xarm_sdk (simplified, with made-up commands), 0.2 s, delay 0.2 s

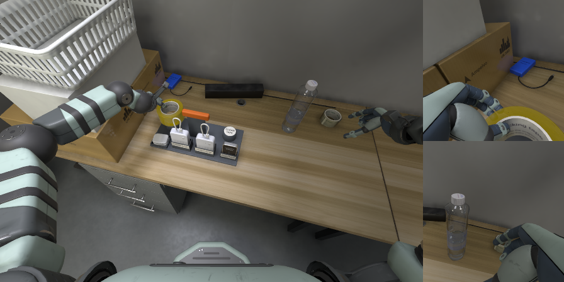R 475 -402 984, 28 50 -82, 86 -50 -1, 48, tips 12 -2 105, 12 81 105, 5 37 62, -9 34 55. L 680 195 860, 33 -45 -83, -71 -70 10, 12, tips 13 -27 104, 20 -51 105, 5 -52 104, -8 -36 47. Base. Head 0 56. Camera 127 0 1423, 56 0 -83, 0 -100 0
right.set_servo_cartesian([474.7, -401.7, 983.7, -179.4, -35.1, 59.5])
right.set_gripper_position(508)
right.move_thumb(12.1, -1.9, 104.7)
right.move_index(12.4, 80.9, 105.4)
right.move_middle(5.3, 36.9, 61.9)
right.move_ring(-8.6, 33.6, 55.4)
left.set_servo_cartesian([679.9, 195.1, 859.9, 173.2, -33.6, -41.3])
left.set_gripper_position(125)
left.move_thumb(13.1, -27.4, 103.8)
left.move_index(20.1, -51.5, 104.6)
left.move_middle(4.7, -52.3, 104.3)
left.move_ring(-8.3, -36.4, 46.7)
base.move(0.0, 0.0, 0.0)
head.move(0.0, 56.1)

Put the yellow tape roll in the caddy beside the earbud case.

right.set_servo_cartesian([474.3, -401.8, 983.6, -179.5, -35.0, 59.5])
right.set_gripper_position(502)
right.move_thumb(12.1, -1.6, 104.8)
right.move_index(12.9, 81.3, 105.3)
right.move_middle(5.3, 36.2, 61.4)
right.move_ring(-8.6, 33.6, 55.5)
left.set_servo_cartesian([679.7, 195.0, 857.1, 173.1, -33.6, -41.2])
left.set_gripper_position(1)
left.move_thumb(17.1, -56.4, 89.7)
left.move_index(17.7, -38.0, 99.6)
left.move_middle(4.4, -38.1, 97.3)
left.move_ring(-8.3, -36.5, 46.8)
base.move(-0.1, -0.2, 0.0)
head.move(0.1, 55.9)
